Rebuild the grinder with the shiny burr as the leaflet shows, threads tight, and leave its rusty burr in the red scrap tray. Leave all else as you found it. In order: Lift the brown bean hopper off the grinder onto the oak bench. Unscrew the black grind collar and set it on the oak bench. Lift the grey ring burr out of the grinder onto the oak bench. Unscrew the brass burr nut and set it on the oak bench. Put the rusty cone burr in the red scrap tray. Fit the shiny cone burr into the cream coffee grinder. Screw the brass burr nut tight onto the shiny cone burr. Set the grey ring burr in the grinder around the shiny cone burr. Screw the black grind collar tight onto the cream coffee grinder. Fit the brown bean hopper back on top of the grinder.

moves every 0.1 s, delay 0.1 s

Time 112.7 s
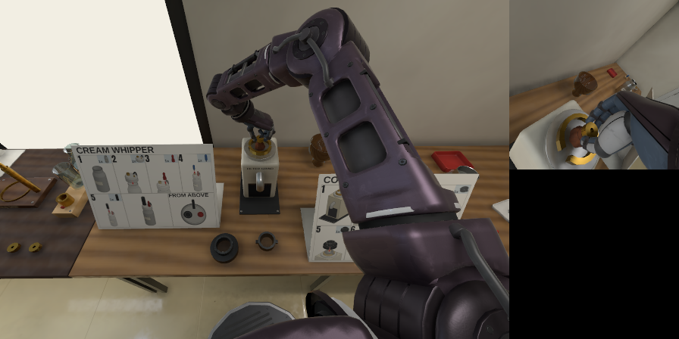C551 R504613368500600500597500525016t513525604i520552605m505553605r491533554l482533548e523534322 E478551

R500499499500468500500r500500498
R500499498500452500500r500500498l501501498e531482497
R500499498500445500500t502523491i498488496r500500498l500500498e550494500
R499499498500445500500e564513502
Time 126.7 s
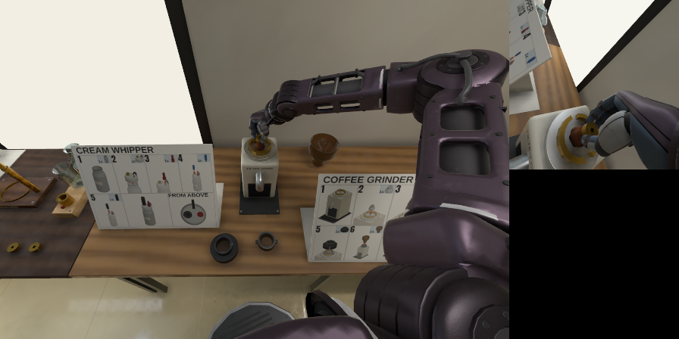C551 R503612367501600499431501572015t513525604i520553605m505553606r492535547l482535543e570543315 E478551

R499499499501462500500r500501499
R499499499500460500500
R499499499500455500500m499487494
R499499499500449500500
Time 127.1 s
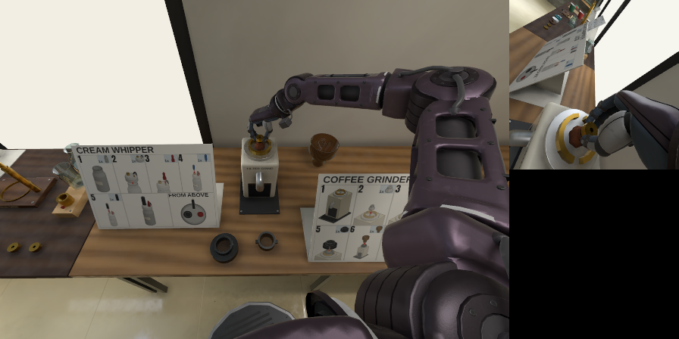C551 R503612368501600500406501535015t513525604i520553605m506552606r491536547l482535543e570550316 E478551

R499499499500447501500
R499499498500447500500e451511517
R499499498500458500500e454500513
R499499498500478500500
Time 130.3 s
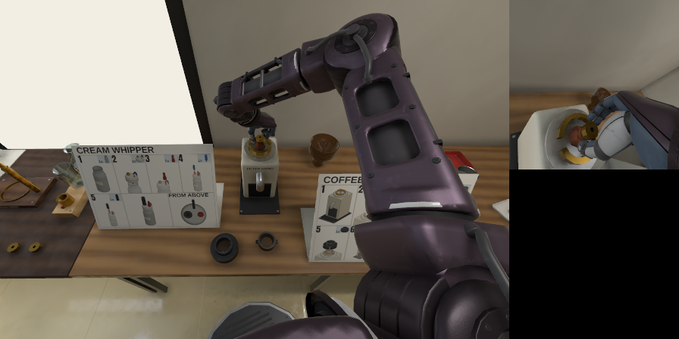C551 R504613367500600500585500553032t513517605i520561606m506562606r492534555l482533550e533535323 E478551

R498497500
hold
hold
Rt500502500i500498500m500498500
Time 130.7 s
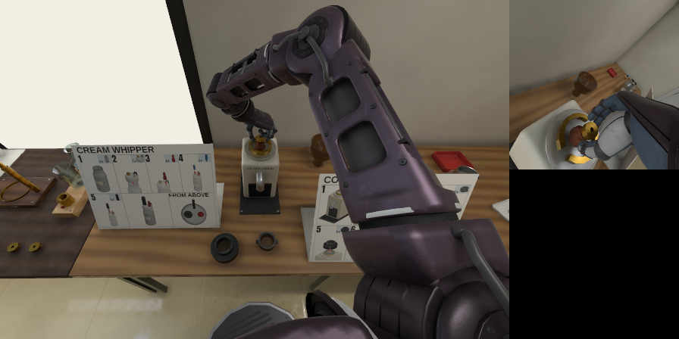C551 R504612368500600500597500525032t513517605i520561606m506562606r492534555l482533550e523533322 E478551

Rt500505500i500494500m500494500
Ri500494500
Rt499505500i500493500m500494500
Rt499505500i500493500m500494500
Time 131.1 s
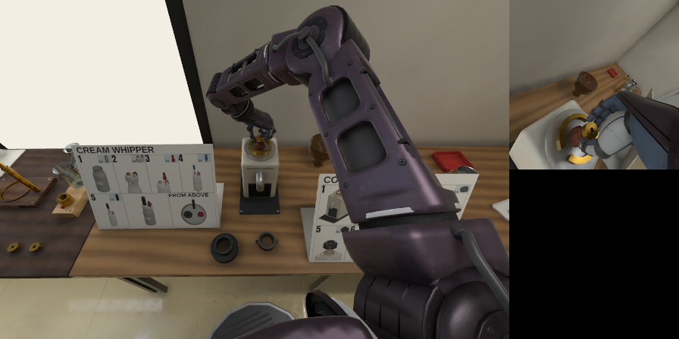C551 R504612368500600500597500525024t513521605i520557606m506557606r492534555l482533550e523534322 E478551

Ri500495500m500494500
Rt501505499i500496499m500497499
Rt502515495i499492496m499494496r500500498l501500499
Rt503522491i498488495m499490494l501500498
R499499499501487500500t502517494i498490496m499492496r500500497
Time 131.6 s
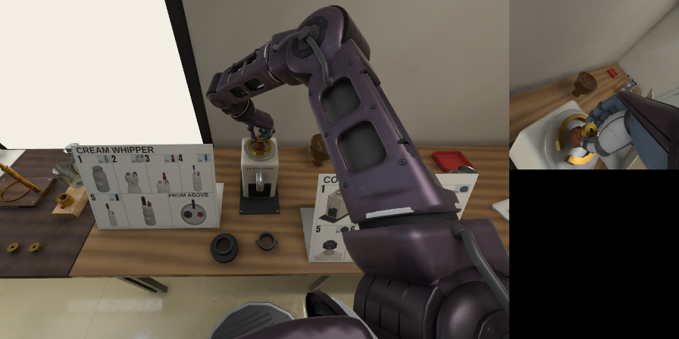C551 R504612368500600500597500526017t513523605i520553606m505553606r492534555l482533550e523534322 E478551

R499499499501467500500t502517495i498489497m500491497l500500498
R500498498500451500500t503518494i498488496r500500498l500500498
R499499498499446500500r500500498e550496500
R498499498500444500500t502521493i498487496m500490496r500500498l501500498e565515502
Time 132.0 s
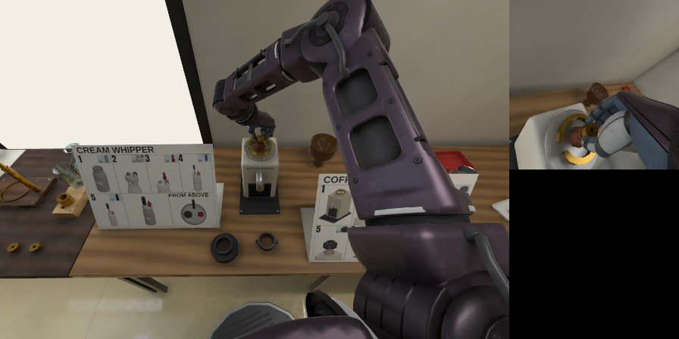C551 R504612368500600500575500567016t513524604i520553606m505552605r492533552l482533547e535529321 E478551

R498499498500444501500t502523491i498485495m499489495r500500498e572528499
R498499498501445501500t502524491r500500498l500500498e568534494
R498498499501445501500r500501498e561535489
R499498499501446500500l500501499
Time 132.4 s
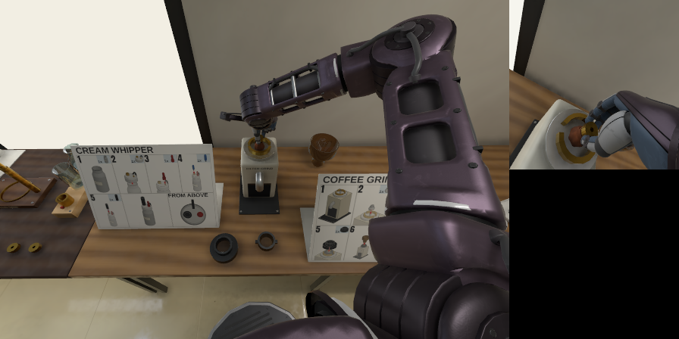C551 R503612367500600499517501599015t513525604i521553606m504552605r492533550l483533545e554537320 E478551

R500498499500446500500
R499499499500450500500
R499499499500456500500m501488495r500501499l500501499
R499498499501461500500e508509497
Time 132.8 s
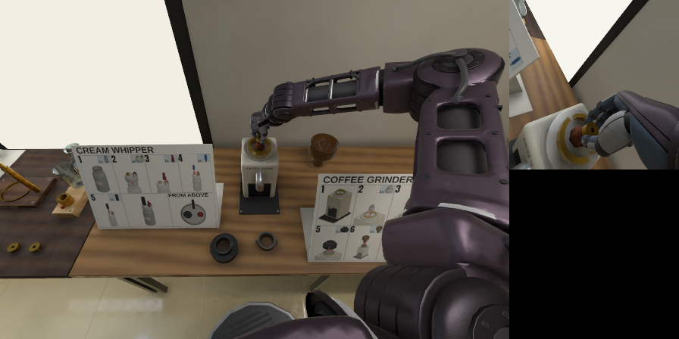C551 R503612367501600499441501581014t513525604i521551605m504552605r492534548l482534544e570543315 E478551

R499498500501463500500
R499498499501462500500
R499499499500460500500t502524490i496487495r499501499
R499499499500455500500
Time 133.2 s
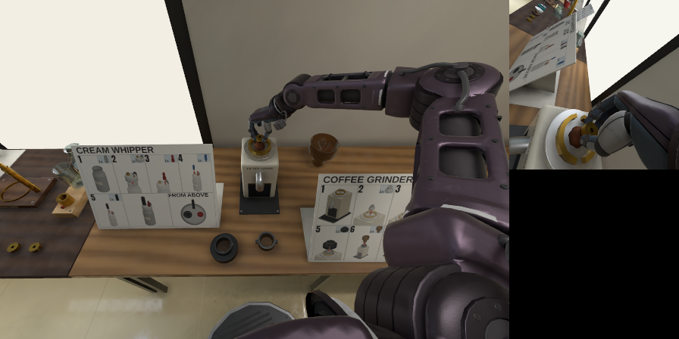C551 R503612368501600500412501548014t514525604i522551605m504551605r492535548l482535543e571548316 E478551

R499498499500449500500
R499499499500447500500e461516516
R499499498500447500500t498523491i497485494m500490495
R499499498500458500500e454500513
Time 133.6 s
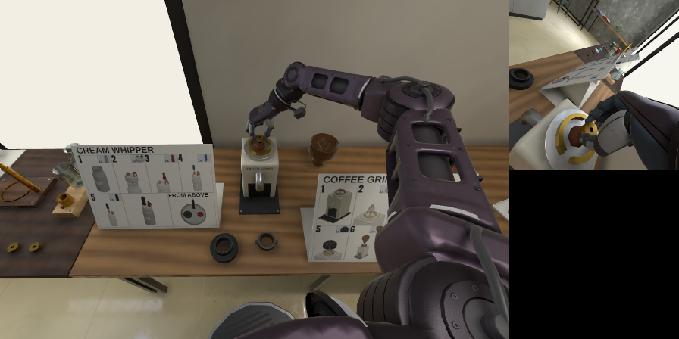C551 R503612368500600500403500476014t516526604i521553606m504551605r491536547l482535543e557557322 E478551

R499499498500477500500
R499498498500492499500
hold
Rt497523490i496485494m501490495
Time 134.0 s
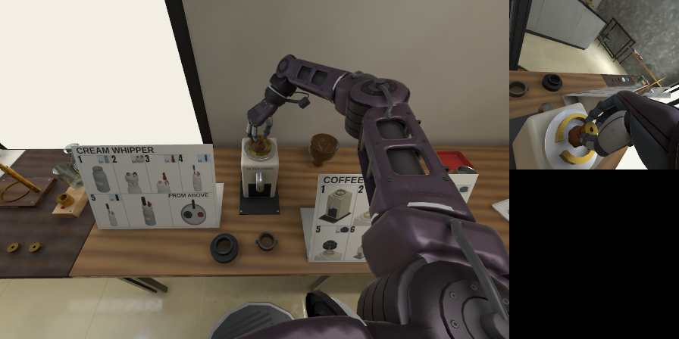C551 R503612368499600500414499449014t516525604i521552606m504551605r491536547l482535543e550557324 E478551

Rt497518494i497489496m501492497
R499498498500501499500t499506499i499496499m500497499
R499499498500503500500t501499500i500501500m499501500
R499499498500509500500t501498500i500503500m499503500
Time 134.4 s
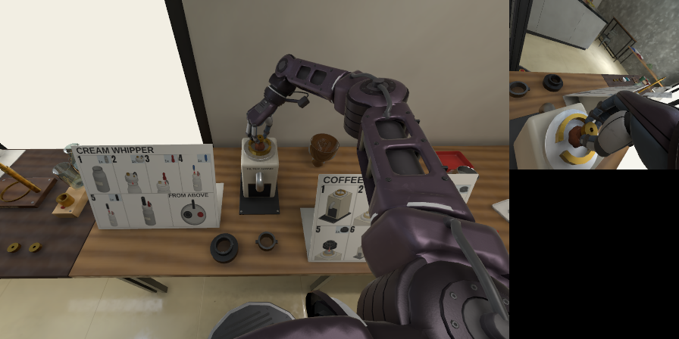C551 R503612368500600500414500449015t515524604i521552606m504552605r491536547l482535543e550556324 E478551

R499499499500518500500t501496500i500505500m500505500
R500499499500534499500t499493500i500510500m501509500r500500503l500500502
R500499498500548500500t498493500i499508500r500499503l500499503
R500499498501554500500t498497500i499504500r500498506l501498505e540479483
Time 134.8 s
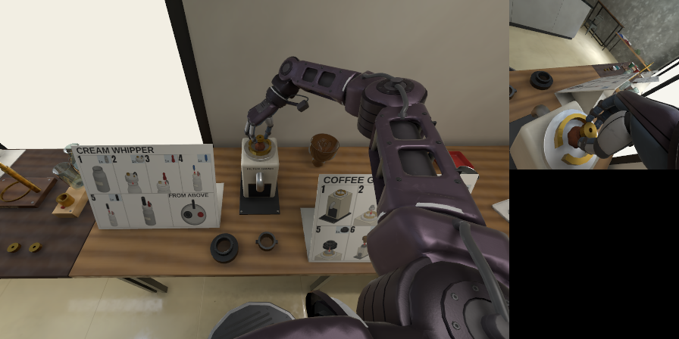C551 R503612368501600500402501481029t515518605i521560606m504559605r491536548l482535544e563554320 E478551

R500499498501552501500r500499503l500498504
R499499498500545501500t499501500m501500500r500500503l500500502e512467491
R498499498500539501500r500500502l500500501
R499499499500534501500l501500501e495471497
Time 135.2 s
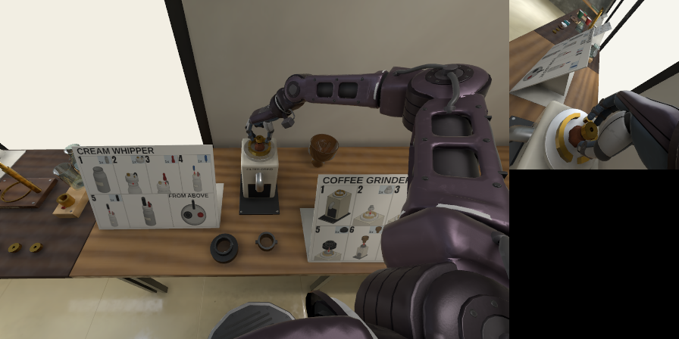C551 R503613368501600500411501546033t513516605i520562606m505562605r491534553l482533548e568542316 E478551

R499499498500533501500r500500502e498486498
R499500498499536500500l500500501e502504500
R499499499500540500500r500500501l500500501e503517502
R499499501501544500500
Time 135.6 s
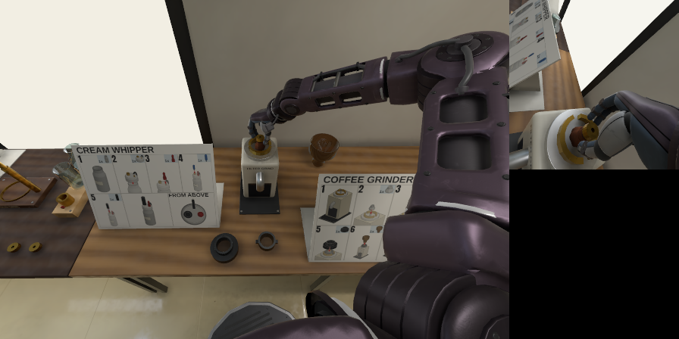C551 R503612367501600499437501578033t513516605i520562606m506562605r491534555l482533549e568539316 E478551

R499498501501550500500
R498498500501556500500
R499500499501559500500e458498515
R499501499500559500500e449488513
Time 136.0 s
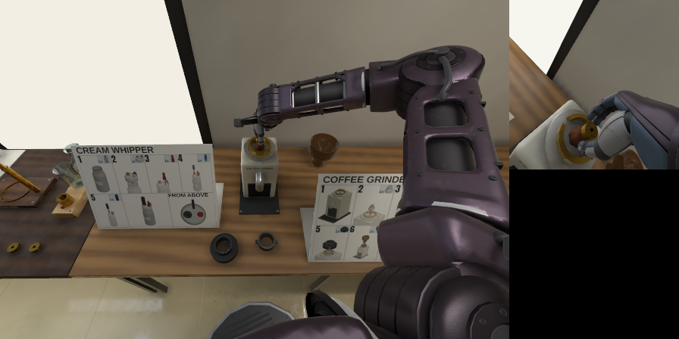C551 R503612367500600499499501600033t513516605i520562606m506562605r491534555l482533550e562543319 E478551

R499500499500560500500e439478509
R500499499500560499500e433476504
R500499499500560499500e431480499
R500498499500555500500e436486495
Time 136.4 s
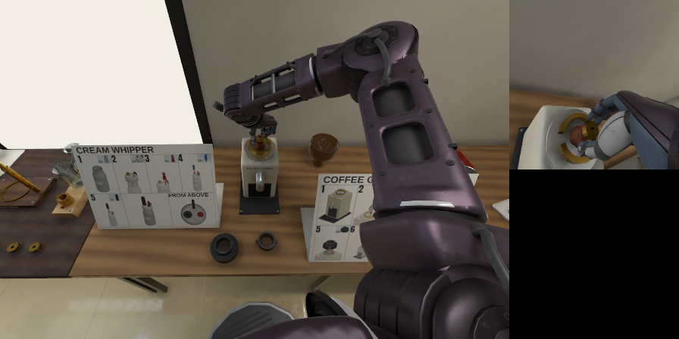C551 R504612367500600500571500570033t513516605i520562606m506562605r491534555l482533550e540537323 E478551

R499497500500536500500
hold
hold
hold
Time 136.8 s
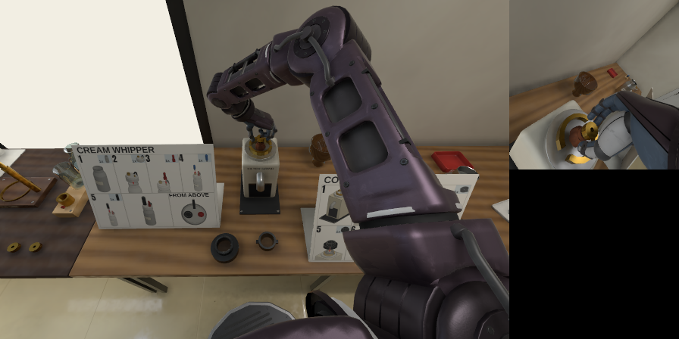C551 R504612368500600500597500525033t513516605i520562606m506562605r491534555l482533550e524534322 E478551

Rt500502500i500497500m500498500
R498499498t500506500i500493500m500495500
Ri500493500m500495500
Rt500505500i500493500m500495500
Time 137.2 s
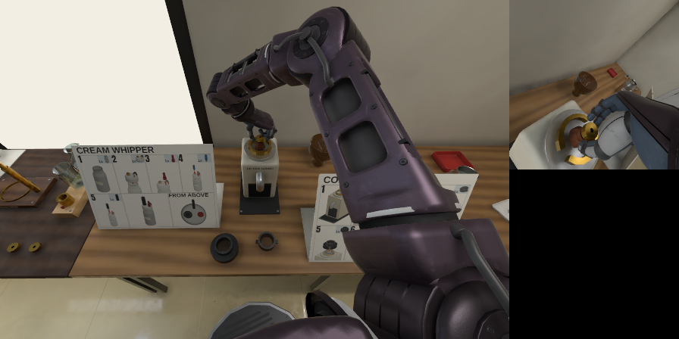C551 R504612368500600500597500525026t513520605i520558606m506558605r491534555l482533550e524534322 E478551

Rt500505500i500493500m500495500
Rt500505500i499498500m500495500
Rt500500499i499499499m500494500
Rt500507498i499493498m500497499
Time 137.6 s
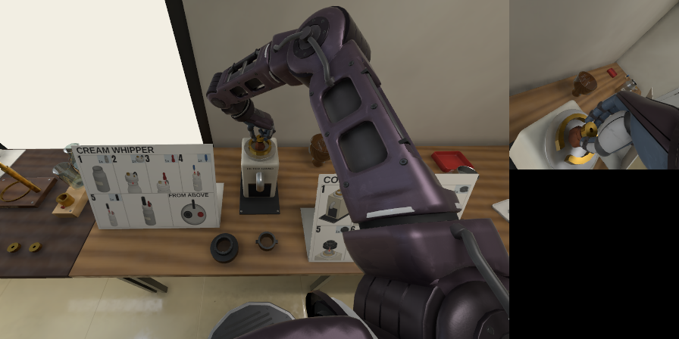C551 R504612368500600500597500525019t513523605i520554606m506554606r491534555l482533550e523534322 E478551

Rt501516495i499488497m499493497r500500498l500500498
Rt502521493i498487496m499492495l501500498
Rt502519494r500500498
R499499499501487500500r500500498l501501498e503491498
R499499499501467500500m500493497r500500498
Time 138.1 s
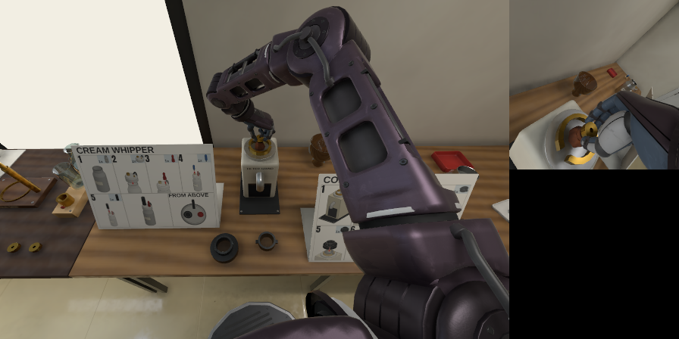C551 R504612368500600500596500526016t512524604i520552606m505552605r492534553l482533548e524533322 E478551

R499499498500451500500t503520494i498487496m500492497r500500498l500500498e533484498
R499500498499445500500r500500498l500500498e552498501
R499500498500444500500t503522492i498486495m500491496r500500498e565515502
R498499499500445501500t503524491i497484494m500489495r500500498l500500498e570527499
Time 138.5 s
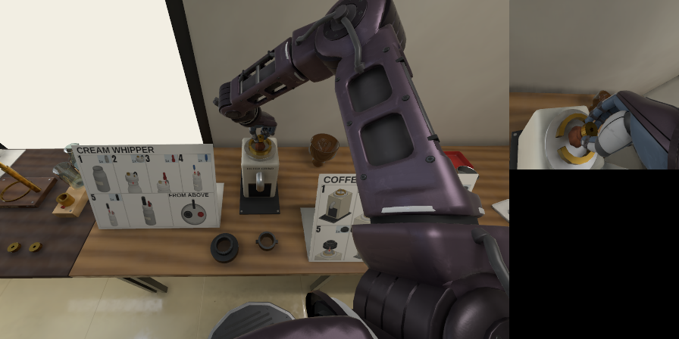C551 R504612368501600500568500574015t512525604i521553606m505553605r492534551l482533546e535529321 E478551

R498499499500445501500t504525490i497483493r500501498e569535494
R498499499500445501500r500501498l500501498e562537489
R499499498501445500500t505523492i497485495m499490496r500501498
R499499498501446500500t506525490i496485495m499489495
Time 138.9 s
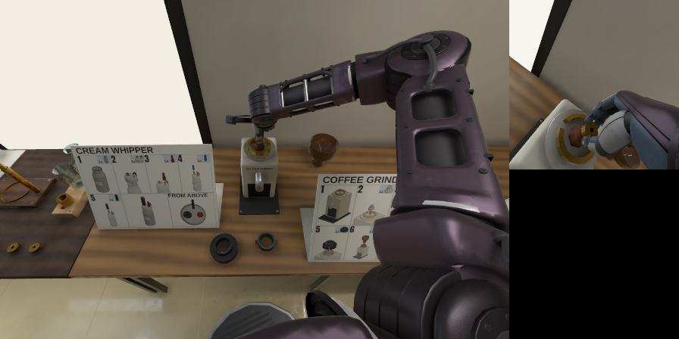C551 R503612367500600499489501599015t511525604i522551606m506553605r492535548l482534543e565543318 E478551

R499499498500450500500t506523491i496486495r500501499
R499499498500456500500t506525490i496484494l500501500
R499499499501461500500
R499499499501463500500
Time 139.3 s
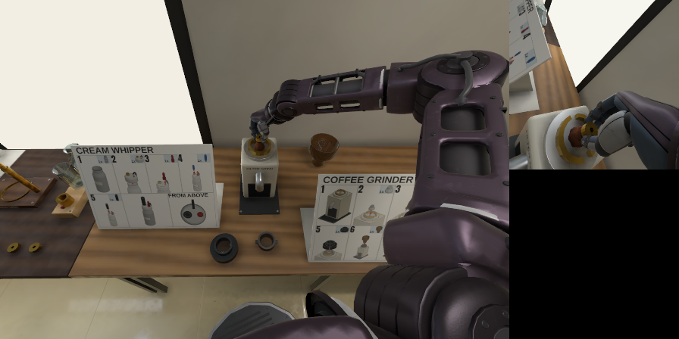C551 R503612367501600500431501572015t512525604i521552606m505552605r492536547l482535543e570544315 E478551

R499499499500462500500
R499499498500460500500
R499499498500456500500
R499499498500450500500
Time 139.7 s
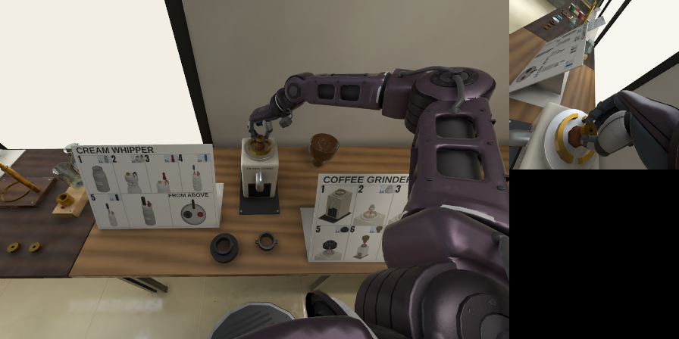C551 R503612368501600500406501535015t514524605i521552606m505552605r492536547l482535543e570550316 E478551

R499499498500447500500
R499500497500448501500e453511516
R499499497500459500500e455500513
R499499498501477500500
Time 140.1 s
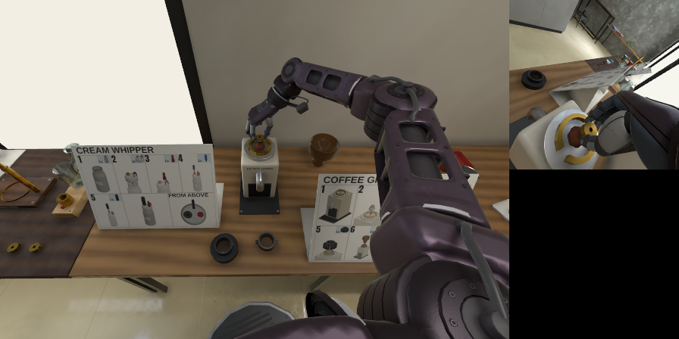C551 R503612367499600499408499460015t514524605i521552606m505551605r492536547l482535543e552557323 E478551

R500499498501492499500
Rt502526489i496483493m500492496
hold
Rt501521492i497486495m500493497
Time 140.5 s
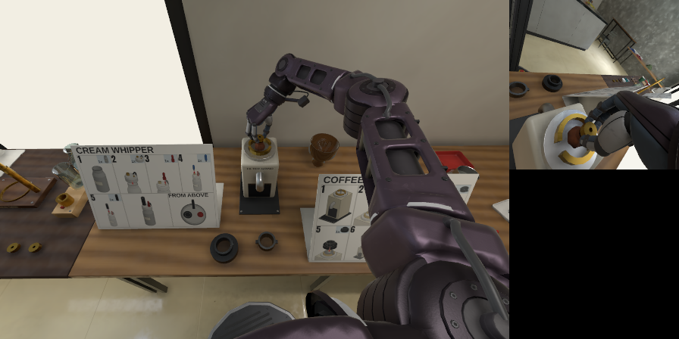C551 R503612367499600500414499449015t514524605i520552606m505551605r492536547l482535543e549557323 E478551

R500499498501501499500t501508498i500495499m500497499
R500499498500503500500t500499500i501501500m500501500
R500499498500509500500t501497500i501503500m500503500
R500499498500517500500t500496500i500505500m500505500
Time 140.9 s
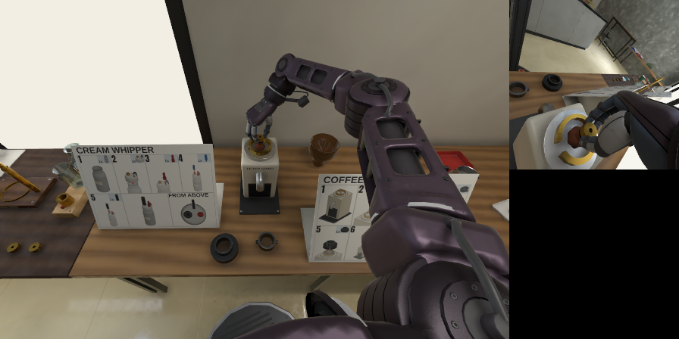C551 R503612367500600500413500450017t514522605i521553606m505552605r492536547l482535543e550556323 E478551

R500499499501532499500t500492500i499511499m500510500r500498502l500500502e535490490
R500499499501547500500t499494500i499508499m500508500r500498505l500498504
R500499498500553500500t499498500i499504499r500498505l501497504
R500499498500552501500r500500503l501498504e528475486
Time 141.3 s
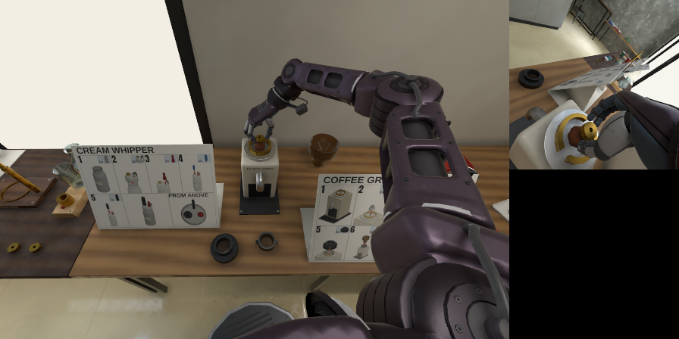C551 R504612368501600500400501498034t513515605i520563605m506561605r492534550l481534546e566552318 E478551

R498499498501547501500i500499500r500500502l500500502
R498499498500540501500t500501500r500500502l500500502
R498498498500534501500e494471498
R499499498499532501500r500500502e495482499
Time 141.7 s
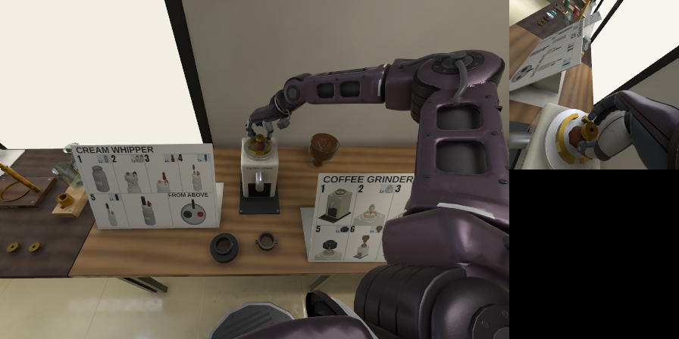C551 R503612368501600500417501556033t513516605i520562605m506562605r492534554l482533549e568539316 E478551

R499500498499535500500l500500501e500500500
R499500499500539500500e503516502
R499499501501544500500e498520505
R500498501502551500500
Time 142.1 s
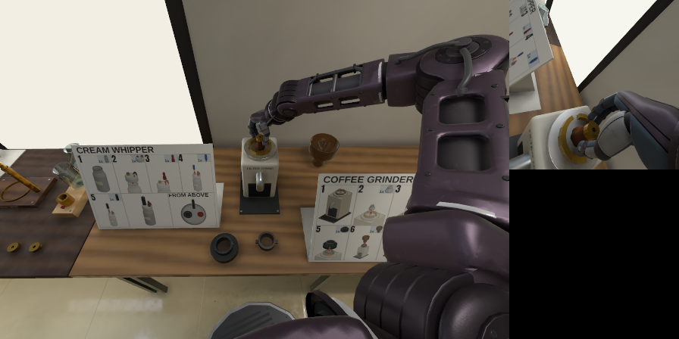C551 R503612367501600499453501588033t513516605i520562605m506562605r492534555l482533550e568542317 E478551

R499498500501556500500e470502513
R498499500501559500500e458496515
R498500499500559500500e449486513
R499501499500560500500e439480510
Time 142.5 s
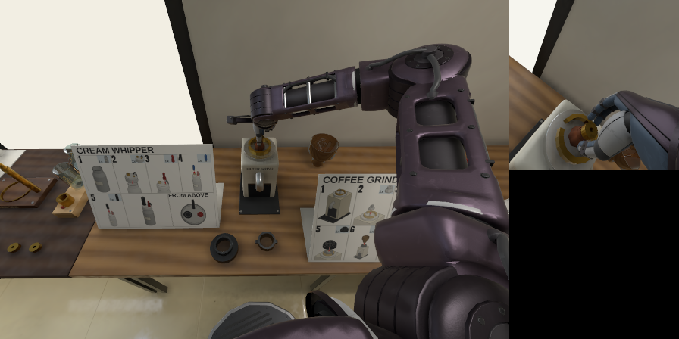C551 R503612368500600500527500596033t513517605i520562605m506562605r492534555l482533550e553541322 E478551

R500499499500560499500e434478505
R500499499500561499500e431480499
R500498499500557499500e434485494
R499497500501537500500
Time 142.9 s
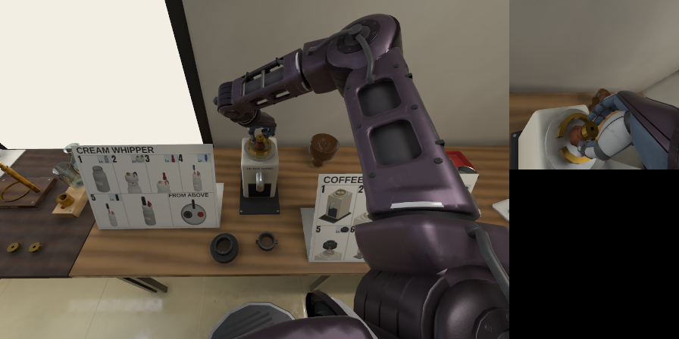C551 R504613367500600500588500547033t513517605i520562605m506562605r492534555l482533550e528534322 E478551

R498497499501516500500e481497497
hold
R500499499
hold
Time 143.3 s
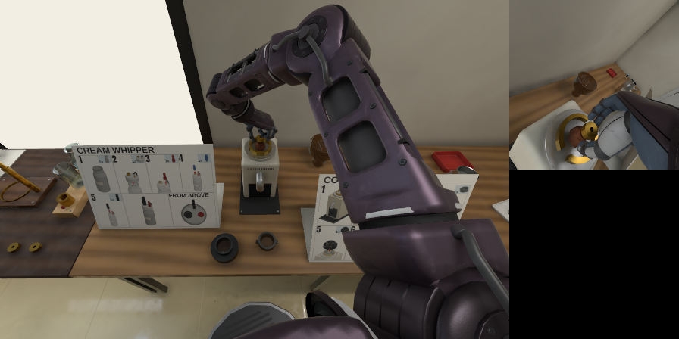C551 R504612367500600501597500525033t513517605i520562605m506562605r492534555l482533550e523533322 E478551

Rt500506500i500495500m500496501
hold
Ri500495500m500495500
Rt500505500i500495500m500494500
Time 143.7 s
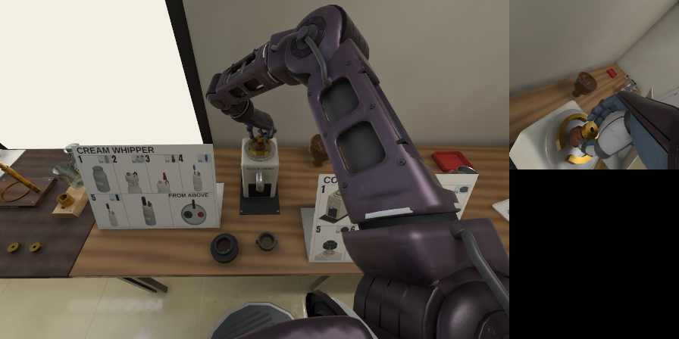C551 R504612368500600500597500525026t513521605i520558605m506559606r492534555l482533550e523533322 E478551

Rt499504500i500495500m500494500
Rt499505500i500495500m500495500
Rt500504499i500498499m500498499
Rt501511496i499495498m500495497r500500499l501500499
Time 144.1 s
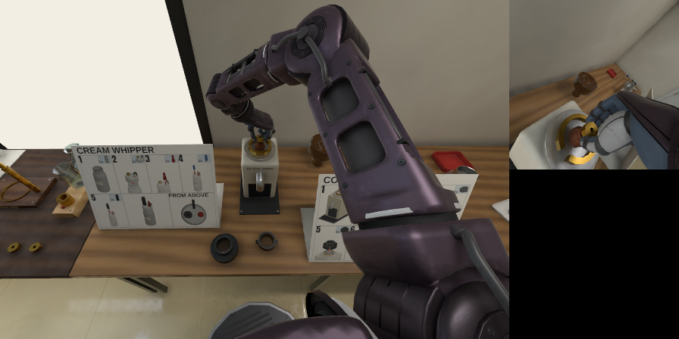C551 R504612368500600500597500525017t513524605i520554605m506554606r492534555l482533550e523533322 E478551

Rt502517494i499493497m499492496r500500497l501500498
Rt502519493i498492497m499491496
R500499498500489500500t501518494i499491497l501500498
R500498499500469500500r500500498l501500498
R500498498500452500500r500500498
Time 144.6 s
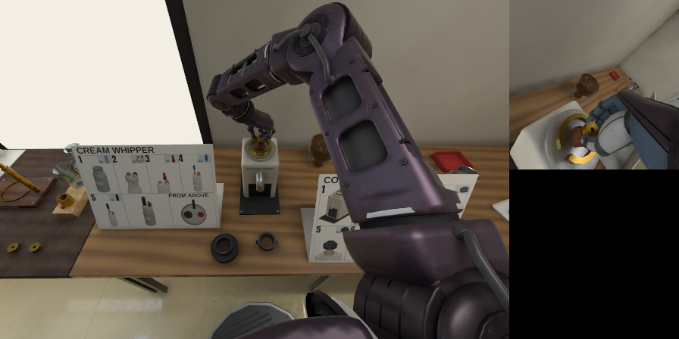C551 R504612367500600500594500535016t514525604i520553605m505554605r492534552l483533547e524533321 E478551

R500499498500446500500i498492498r500500498l500500498e549496500
R499499498499445500500e565514502
R499499498500445501500r500500498l500500498e571527500
R499499498500445501500e570533494
